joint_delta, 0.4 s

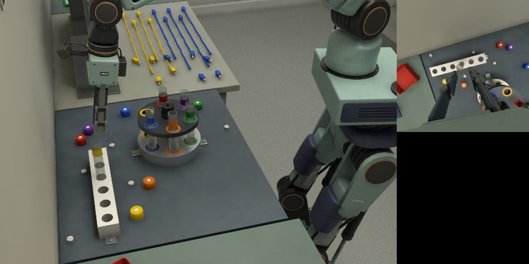R joints -25 49 -14 66 12 56 -2, 671 197 203, 16 4 -99, 22 -98 0, 35. Torso joints 421. Camera 462 1125 853, -2 -80 -59, -100 3 -1

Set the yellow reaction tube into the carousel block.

R498528501460500510510500
